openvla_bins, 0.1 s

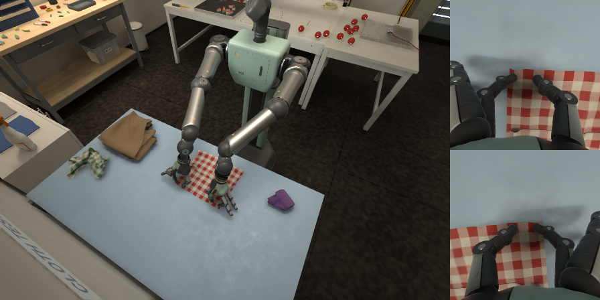R -238 172 1126, -23 79 57, -84 -45 29, 26, tips 0 -22 145, 23 103 129, 0 22 147, -23 103 129. L -46 259 1062, -18 82 55, -85 -41 34, 26, tips 0 23 145, 23 -101 131, 0 -21 147, -23 -101 130. Base. Camera 1824, 0 -60 -80

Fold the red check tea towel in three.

128 128 128 126 129 126 55 128 128 129 128 128 128 128 128 128 128 128 128 128 129 128 130 127 130 58 128 128 128 128 128 128 128 128 128 128 128 128 128 128 128
